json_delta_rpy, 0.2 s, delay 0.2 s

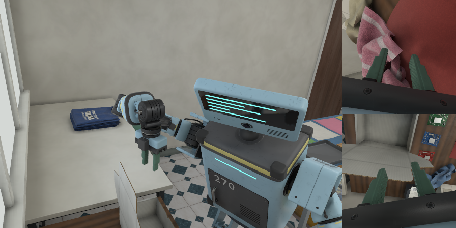R 353 -223 1204, 0 1 -100, 0 100 1, 42. L 544 277 809, 77 5 -64, -64 -4 -77, 37. Base. Camera 928 371 1769, -68 -61 -40, -68 73 6

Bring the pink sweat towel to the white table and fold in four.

{"left": {"position": {"x": 10.2, "y": 0.8, "z": -0.7}}}
